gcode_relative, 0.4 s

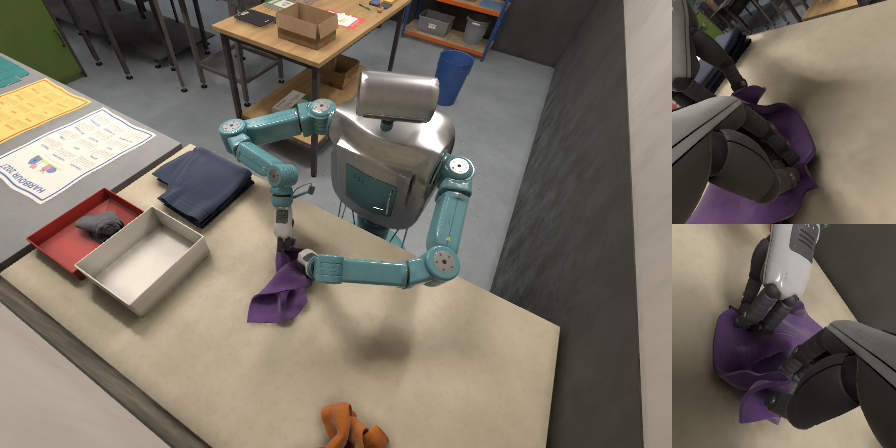R 503 -106 848, 0 0 -100, 86 51 0, 3, tips 17 40 122, 21 58 124, 4 59 124. L 532 7 818, 0 -1 -100, 34 94 -1, 0, tips 13 -42 122, 21 -58 125, 4 -53 123. Base. Camera 923 282 1684, -55 -29 -79, -54 84 7

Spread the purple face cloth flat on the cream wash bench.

T1 G91 G1 X0.0 Y0.0 Z0.0 A0.0 B0.0 C0.0 S0.0
T2 G91 G1 X-0.4 Y6.0 Z16.9 A-1.3 B0.4 C5.1 S0.0
T2 M100 (index) -0.2 1.0 -0.5
